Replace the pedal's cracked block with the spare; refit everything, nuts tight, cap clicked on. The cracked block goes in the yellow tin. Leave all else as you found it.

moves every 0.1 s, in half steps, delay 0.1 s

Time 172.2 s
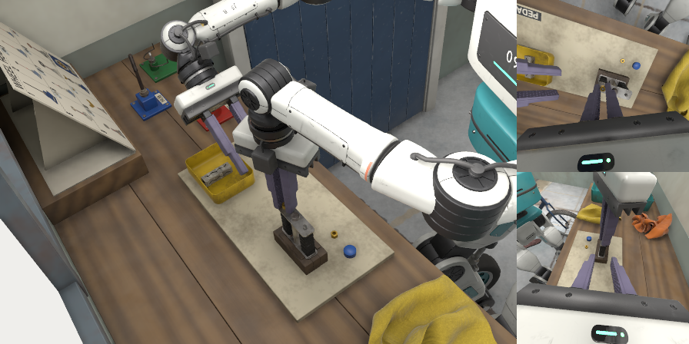C547 R472681422545562435418500443036e507635501 L484688404500600500585500447013e541631356

hold
hold
hold
hold
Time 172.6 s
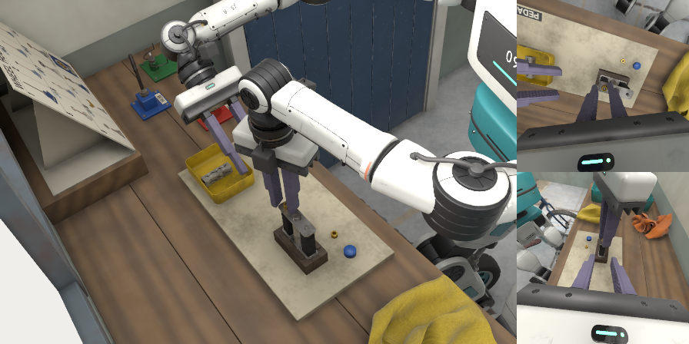C547 R472681422545562435418500443036e507635501 L484688404500600500585500447019e541631356

L500498500500498500500
L507484500500488500500
L519470500500474500500
L540476500500448500500
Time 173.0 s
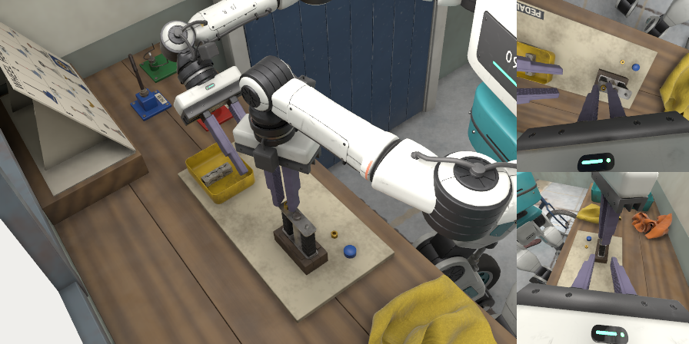C547 R472681422545562435418500443036e507635501 L485686404500600500588500453019e541631356

L559494500500424500500
L565506501500412500500
L562512501502410499500
L550526501501410497500
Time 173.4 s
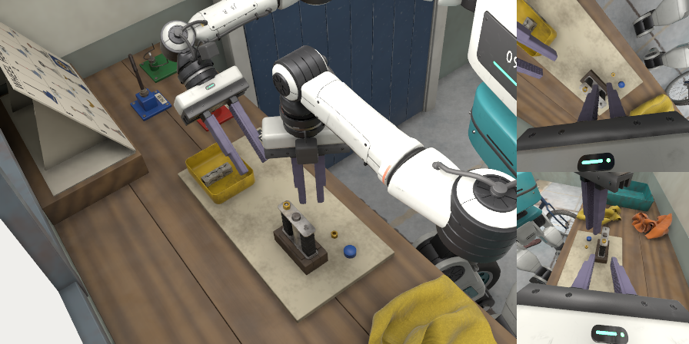C547 R472681422545562435418500443036e507636501 L497685404499600500600501507019e544629347

L536542501501410497500
L520560501502410499500e502532484
L507572500500412500500e501538490
L502570499499422498500e500536496
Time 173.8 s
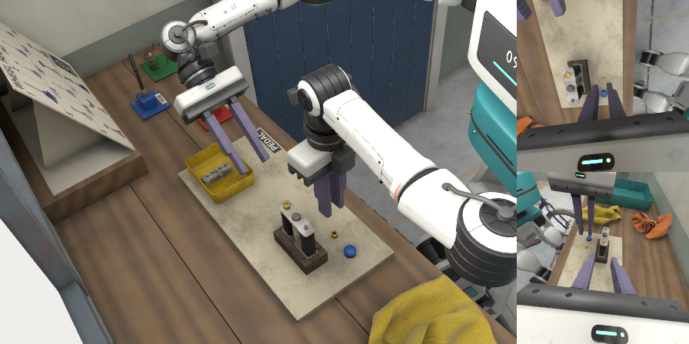C547 R472681422545562435418500443036e507636501 L504695405500600500574500568019e545633342

L500556500500438500500
L498530501500464500500
L500510500
hold
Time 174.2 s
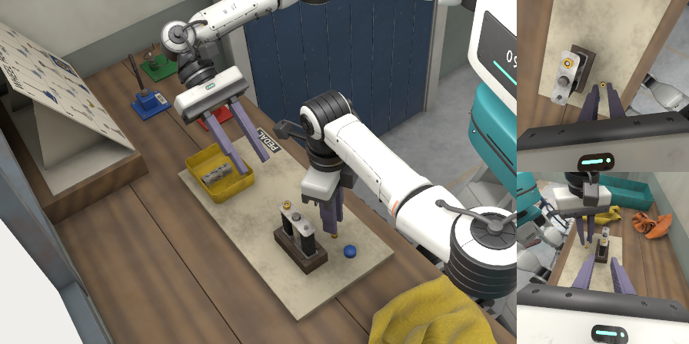C547 R472681422545562435418500443036e507635501 L504705404500600500543500590019e545639342

hold
L502518499501500502506
L502534499
L502538499
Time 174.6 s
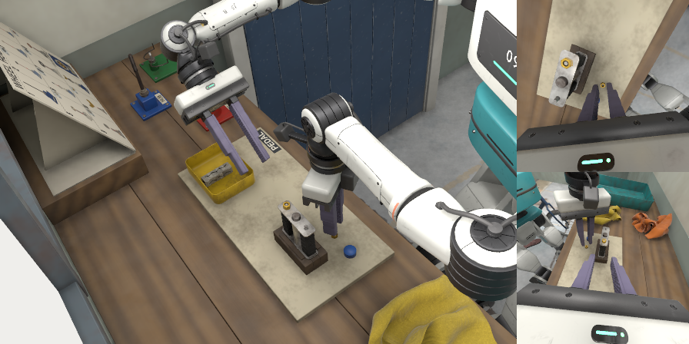C547 R472681422545562435418500443036e507635501 L504708405499600500543500590019e545640341

L500530500
L500518500
hold
hold
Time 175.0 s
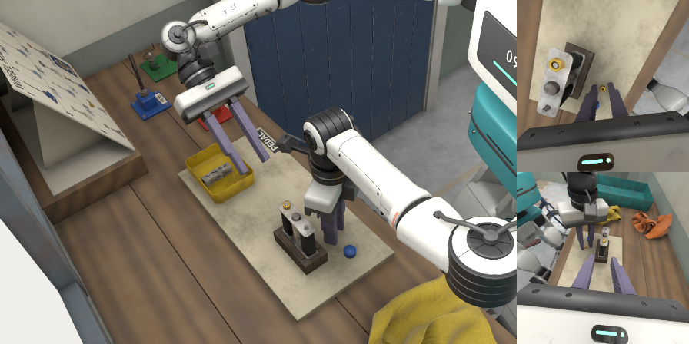C547 R472681422545562435418500443036e507635501 L504713404500600500543500590025e545643341

hold
hold
hold
L500500500500500500476
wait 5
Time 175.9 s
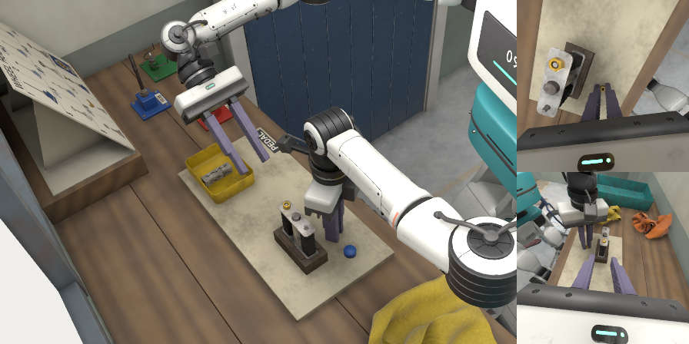C547 R472681422545562435418500443036e507635501 L504713404499600500543500590011e545643341

L499486498500494500500
L499460498500484500500
L496442498500462500500
L495440496500432500500
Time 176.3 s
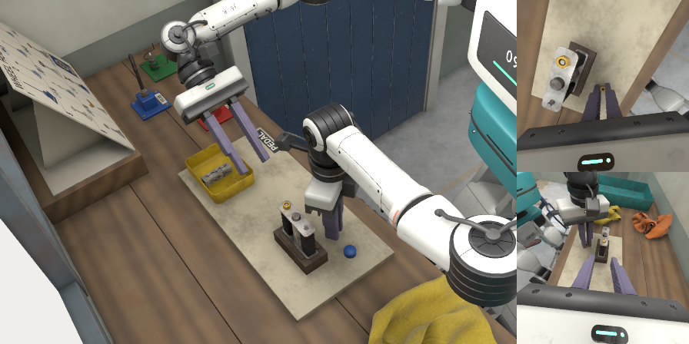C547 R472681422545562435418500443036e507635501 L504709404499600500538500592011e545641341

L494442494499412498500
L493444493499406498500
L494446494500406500500
L493446493500406500500
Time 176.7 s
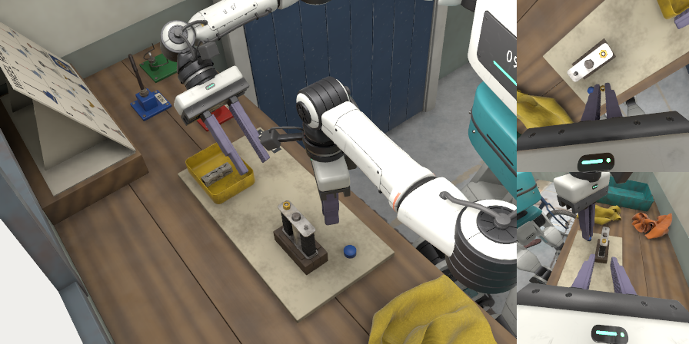C547 R472681422545562435418500443036e507635501 L503696403500600500480500598011e545635341

L491450489500406500500
L488456489500406500500
L485464484500406500500
L480470480500406500500
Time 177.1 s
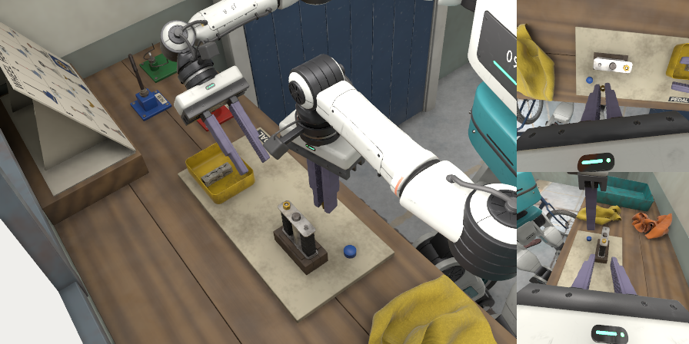C547 R472681422545562435418500443036e507635501 L501686401500600500421500561011e546628341

L475478476500406500500
L473484472500406500500
L473490472500414500500
L477494475500426500500
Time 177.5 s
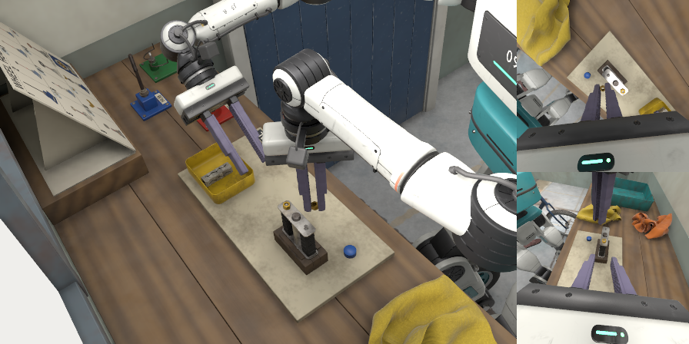C547 R472681422545562435418500443036e507635501 L496680396500600500400500495011e547625342

L484496482498448501500
L492498491498476501500
hold
L500500500500500500500
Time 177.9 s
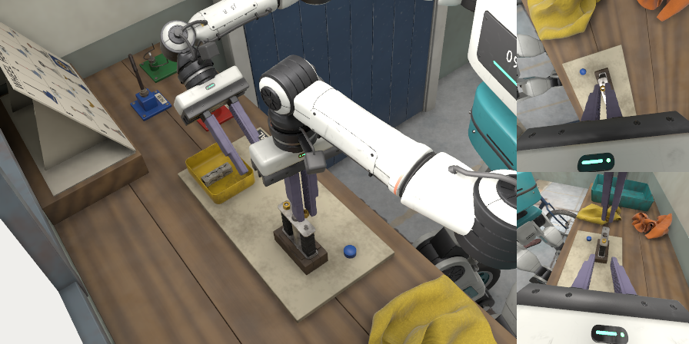C547 R472681422545562435418500443036e507635501 L492679392500600500410500457011e547624342

hold
L500512500
L500534500
L499540498502500499500
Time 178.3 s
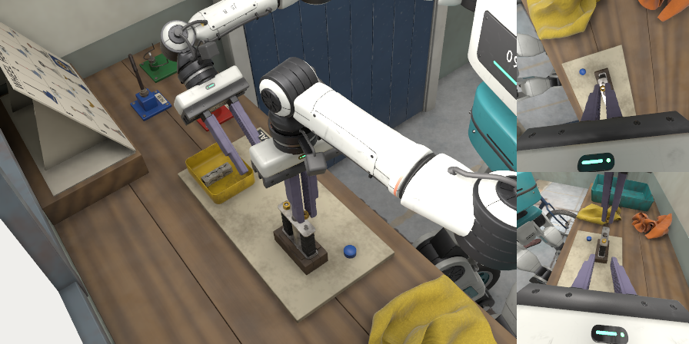C547 R472680422545562435418500443036e507635501 L492681392500600500410500456011e547624341

L499526498
L500512500
L501506502
L500506500
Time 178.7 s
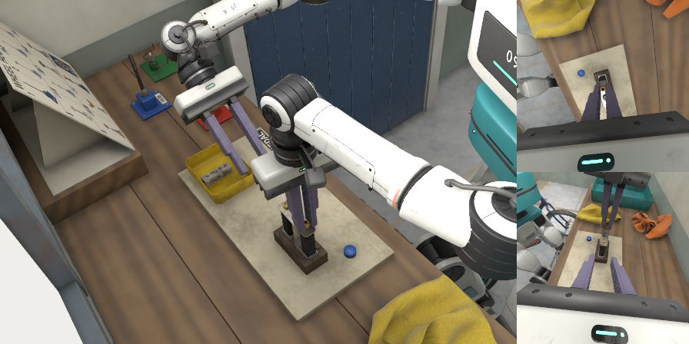C547 R472681422545562435418500443036e507635501 L492686392500600500410500456011e546627340

L500506500
L500506500
L500502500
hold
hold
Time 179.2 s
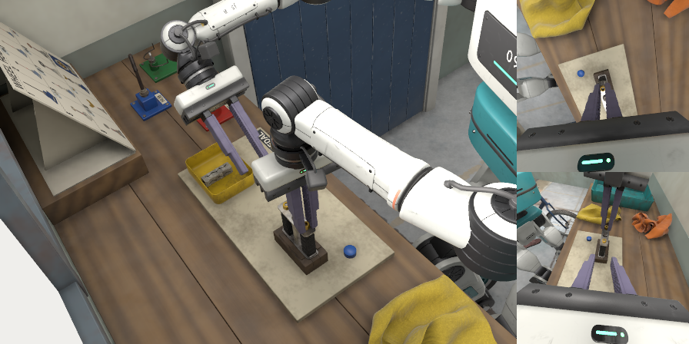C547 R472680422545562435418500443036e507635501 L492687392500600500410500456011e546628340

L500502500500544500500
L500502500500588500500
L500502500500604500500
L500502500500606500500
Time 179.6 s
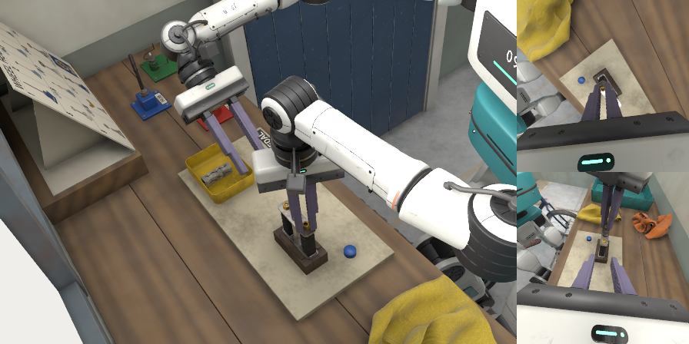C547 R472681422545562435418500443036e507635501 L492687392500600500400500497011e546628340

L500502500500606500500
L500502500500606500500
L500502500500606500500
L500502500500606500500
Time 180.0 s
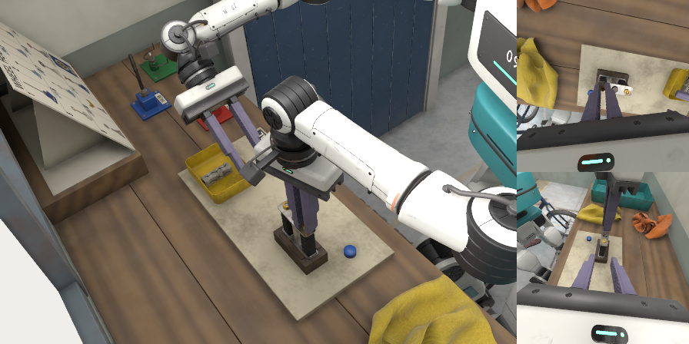C547 R472681422545562435418500443036e507635501 L492687392500600500428500569011e546629340

L500502500500606500500
L500502500500606500500
L500502500500608500500
L500502500500608500500
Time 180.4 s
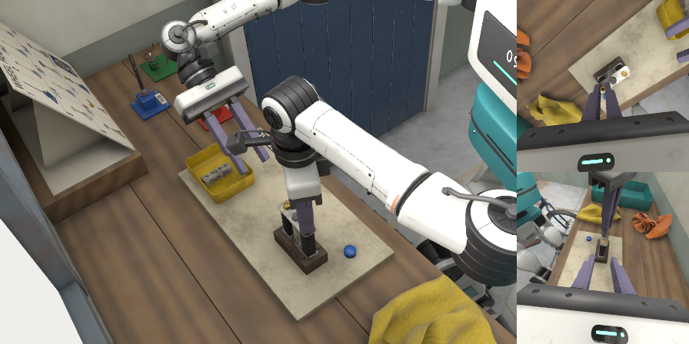C547 R472681422545562435418500443036e507635501 L492687392500600500499500600011e546630340

L500502500500606500500
L498502501500606500500
L498502501500606500500
L500502500500606500500
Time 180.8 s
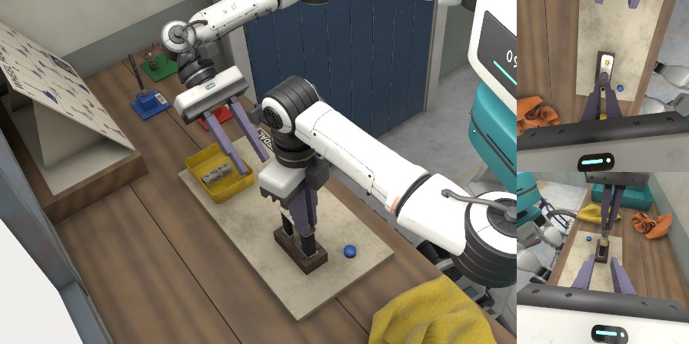C547 R472680422545562435418500443036e507635501 L492687392500600500571500570011e546631340

L500502500500606500500
L500502500500606500500
L500502500500606500500
L500502500500606500500
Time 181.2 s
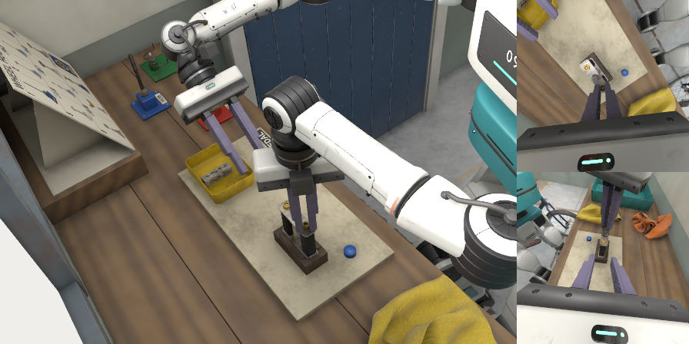C547 R472681422545562435418500443036e507635501 L492687392500600500600500498011e546632340

L500502500500606500500
L500502500500606500500
L500502500500608500500
L500504500500608500500
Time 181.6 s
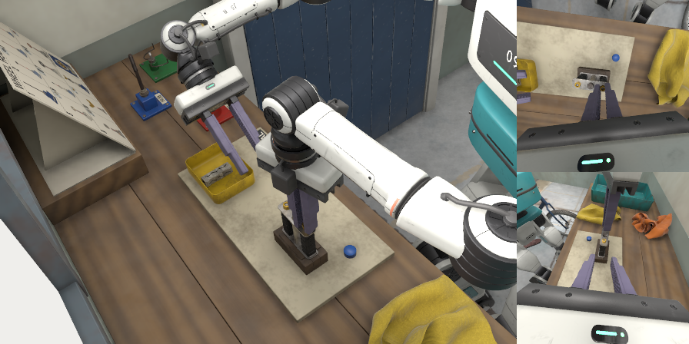C547 R472681422545562435418500443036e507635501 L492687392500600500568500427011e546633340

L500504500500606500500
L500504500500606500500
L500504500500606500500
L500504500500598500500
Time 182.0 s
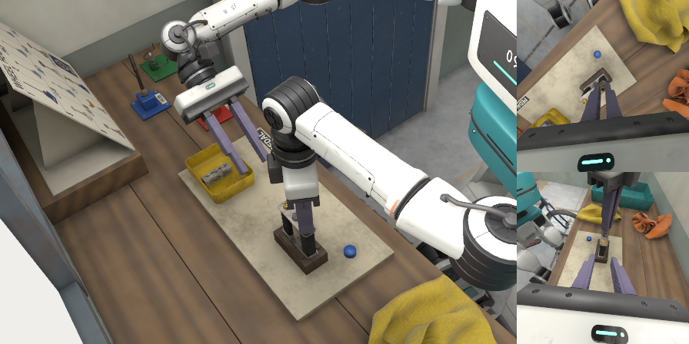C547 R472681422545562435418500443036e507635501 L492687392500600500495500400011e546633340

L500504500500562500500
hold
L500502500500504500500
hold
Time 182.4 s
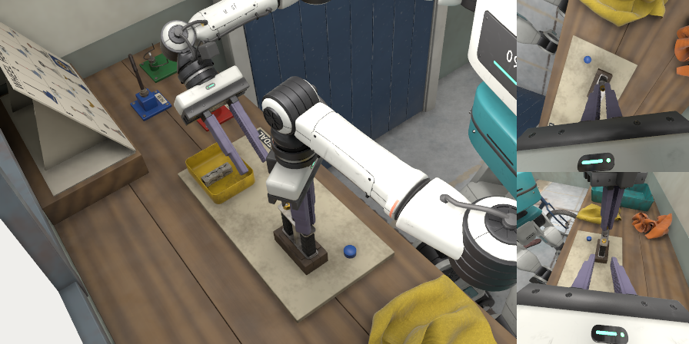C547 R472681422545562435418500443036e507635501 L492687392500600500459500409011e546633340

hold
L500502500500498500510
L500502500500498500506
hold
L500502500
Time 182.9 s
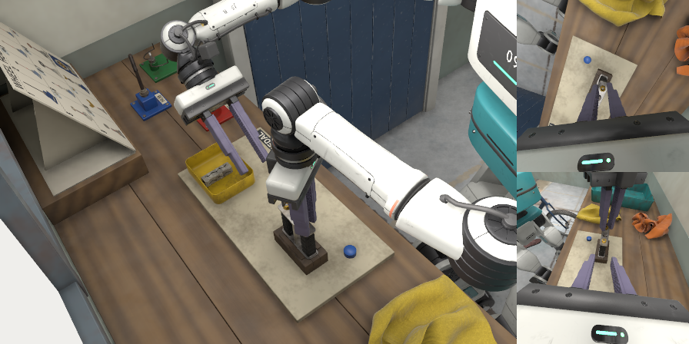C547 R472681422545562435418500443036e507635501 L492688392500600500458500409020e546633340

hold
L500494500
L500490500500492500500
L498492501500456500500
L498496501500416500500
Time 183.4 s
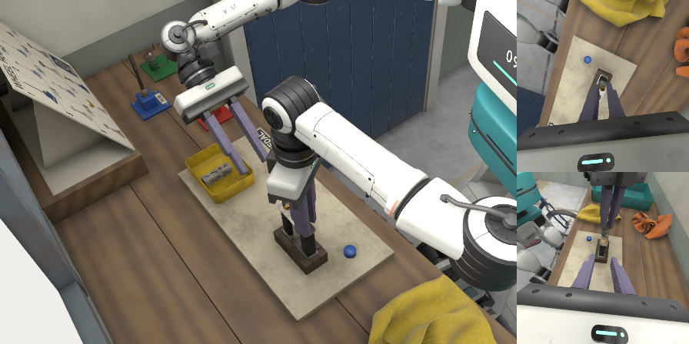C547 R472681422545562435418500443036e507635501 L492687392500600500461500408017e546633340

L500500500500396500500
L500500500500392500500
L500500500500392500500
L500500500500394500500
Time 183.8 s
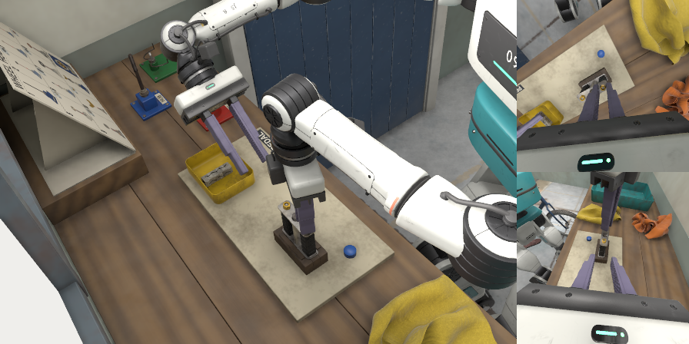C547 R472681422545562435418500443036e507635501 L492686392500600500530500405017e546632341

L500500500500394500500
L500500500500392500500
L500500500500392500500
L500502500500392500500
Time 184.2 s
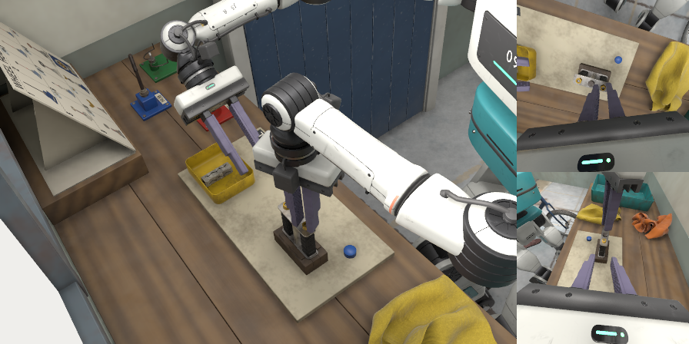C547 R472681422545562435418500443036e507635501 L492686392500600500589500455017e546632341

L500502500500394500500
L500500500501394502500
L500498500501392502500
L502500499500392500500
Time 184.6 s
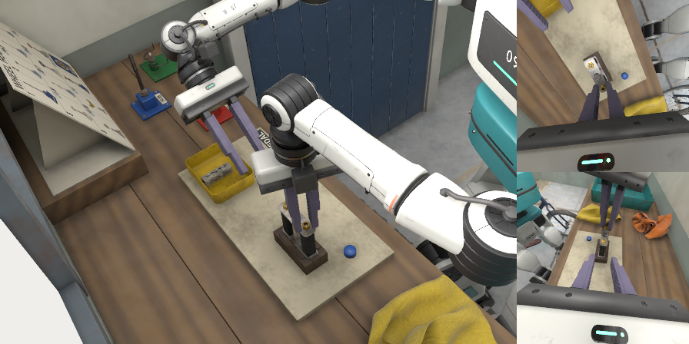C547 R472681422545562435418500443036e507635501 L492687392500600500594500533017e546631341

L500500500500394500500
L500500500500394500500
L500500500500392500500
L500500500500392500500
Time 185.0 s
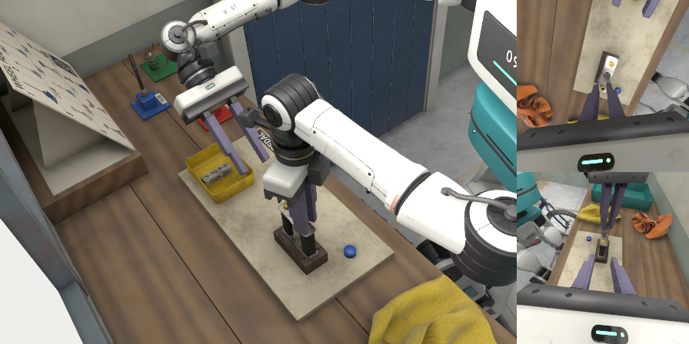C547 R472681422545562435418500443036e507635501 L492687392500600500541500591017e546631341

L500500500500392500500e503490498
L500500500500392500500
L500500500500394500500
L500500500500394500500
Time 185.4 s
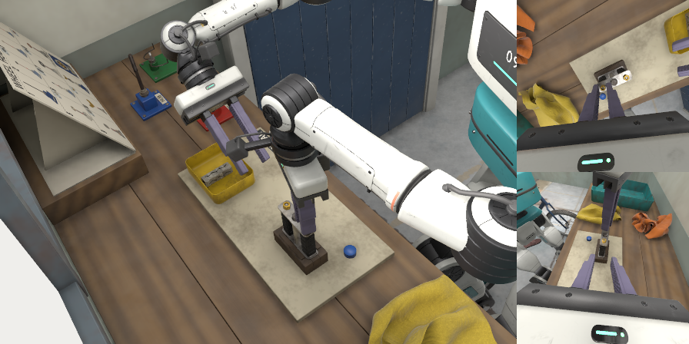C547 R472681422545562435418500443036e507635501 L492687392500600500462500593017e546629341

L500500500500392500500
L500500500500392500500
L500500500500394500500
L500500500500400500500
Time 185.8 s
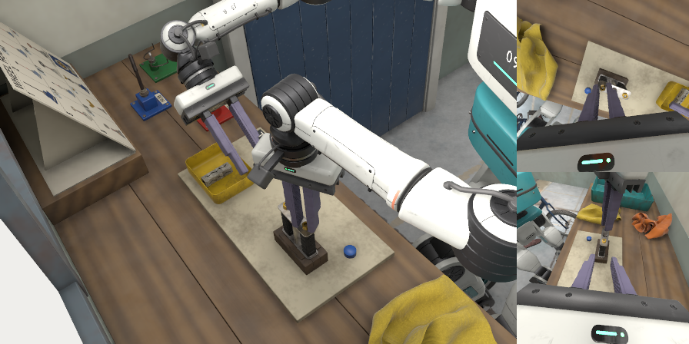C547 R472681422545562435418500443036e507635501 L492687392500600500407500537017e546628340

L500504500500436500500
L500508500
L500508500
L500504500500500500500
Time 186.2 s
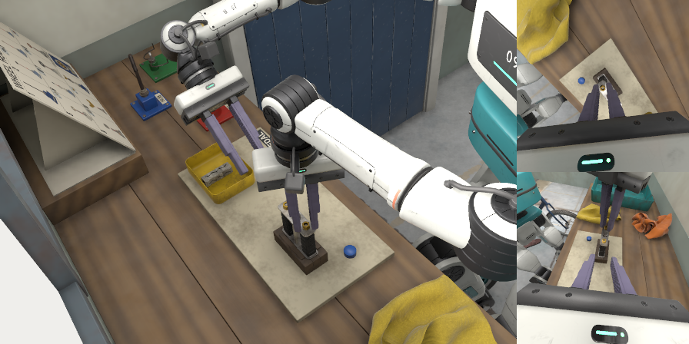C547 R472681422545562435418500443036e507635501 L492687392500600500401500490017e546628340

hold
hold
L502500499500500500483
hold
hold
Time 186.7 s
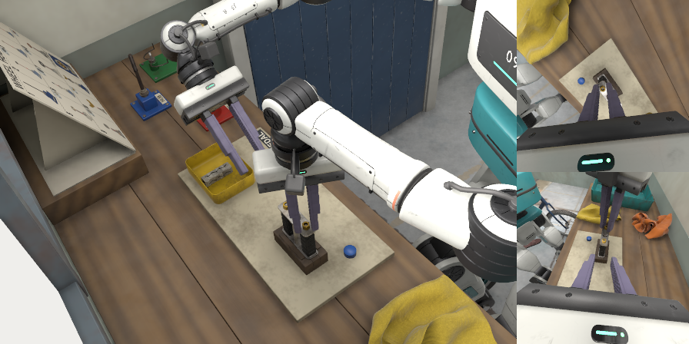C547 R472681422545562435418500443036e507635501 L492688392500600500401500489017e546628340

hold
L500500500500524500500
L500500500500568500500
L500500500500598500500
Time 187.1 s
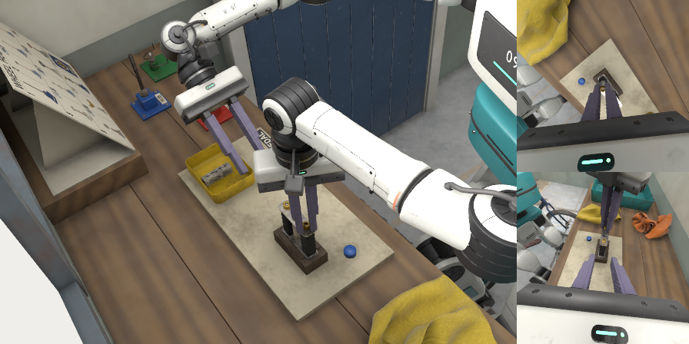C547 R472681422545562435418500443036e507635501 L492688392500600500400500496011e546628340

L500500500500606500500
L500500500500606500500
L500500500500606500500
L500500500500608500500
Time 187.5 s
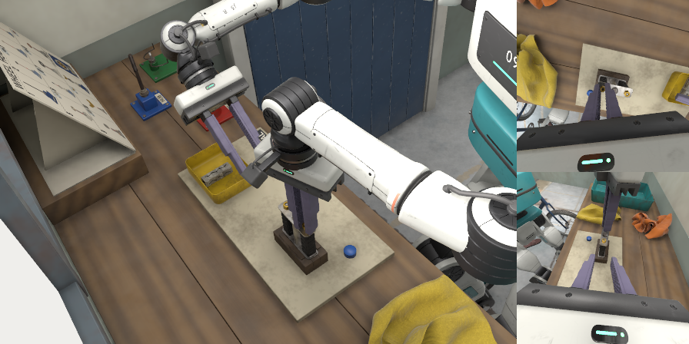C547 R472681422545562435418500443036e507635501 L492688392500600500425500566011e546629340

L500500500500608500500
L500500500500606500500
L500500500500606500500
L500500500500608500500
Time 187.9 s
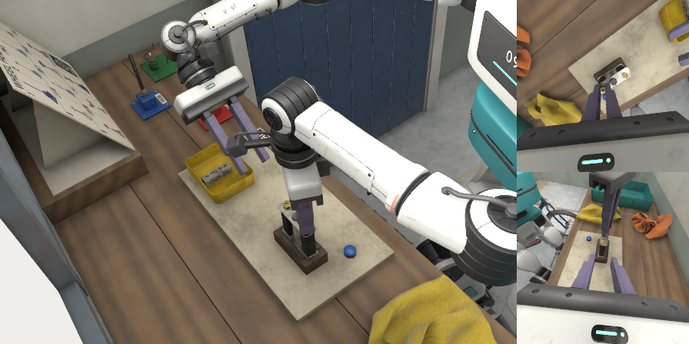C547 R472681422545562435418500443036e507635501 L492688392500600500496500600011e546630340

L500500500500608500500
L500500500500608500500
L500500500500608500500
L500500500500606500500
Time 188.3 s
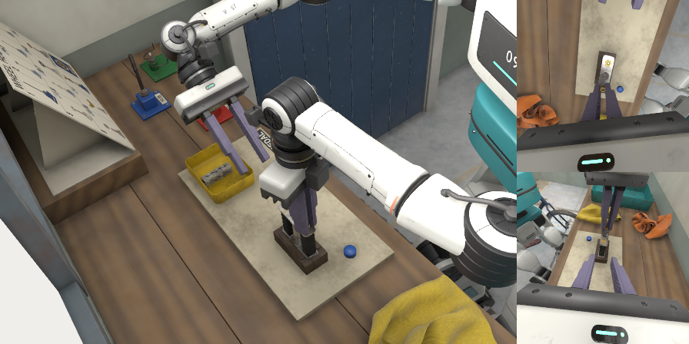C547 R472681422545562435418500443036e507635501 L492688392500600500569500572011e546631340

L500500500500606500500
L500500500502608499500
L499500498502608499500
L500500500500606500500
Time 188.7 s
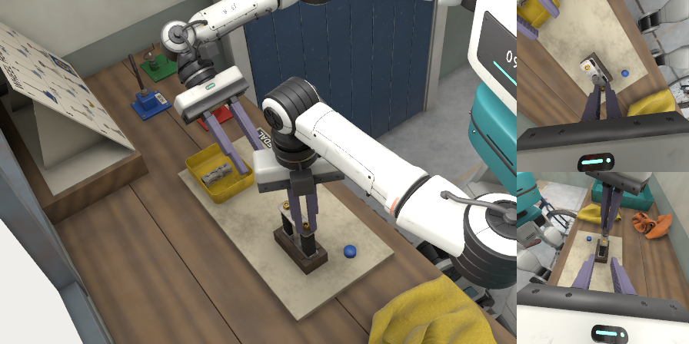C547 R472681422545562435418500443036e507635501 L492688392500600500600500500011e546632340

L502500499500606500500
L500500500500608500500
L500500500500608500500
L500500500500608500500
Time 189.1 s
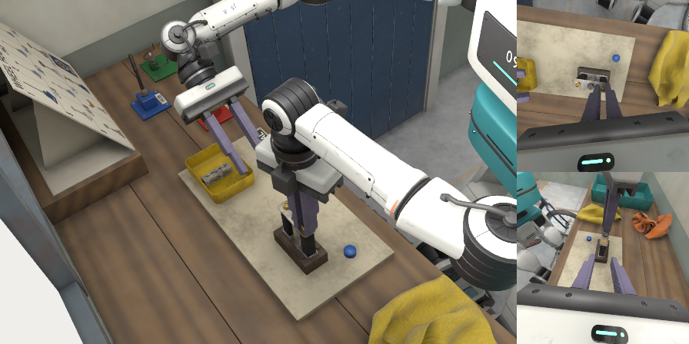C547 R472681422545562435418500443036e507635501 L492688392500600500569500428011e546633340

L500500500500608500500
L500500500500606500500
L500500500498606501500
L500500500498584501500
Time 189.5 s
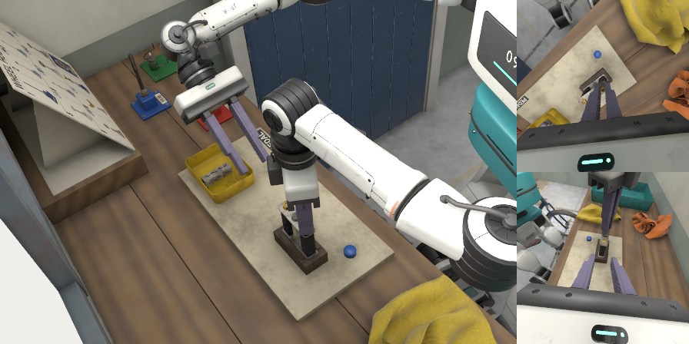C547 R472681422545562435418500443036e507635501 L492688392500600500506500400011e546633340

L500500500500542500500
hold
hold
L500500500500500500510
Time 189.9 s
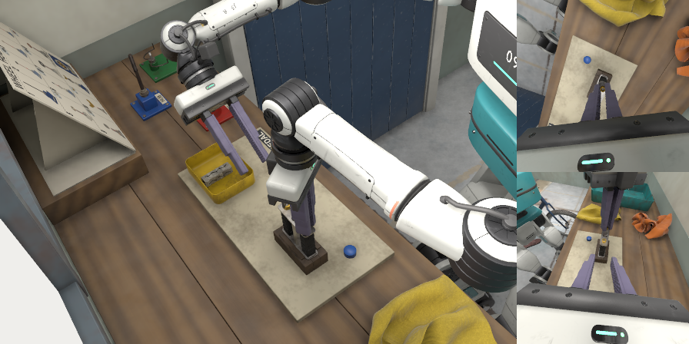C547 R472681422545562435418500443036e507635501 L492688392500600500459500409011e546634340

L500500500500500500506
hold
hold
hold
L500494500
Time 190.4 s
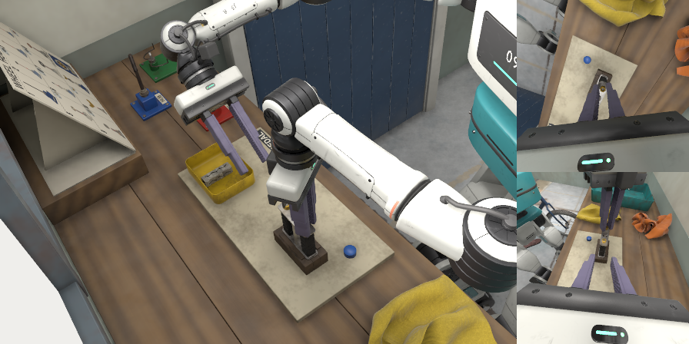C547 R472681422545562435418500443036e507635501 L492688392500600500459500409017e546633340

L500490500500492500500
L500492500500454500500
L500496500500414500500
L500500500500398500500
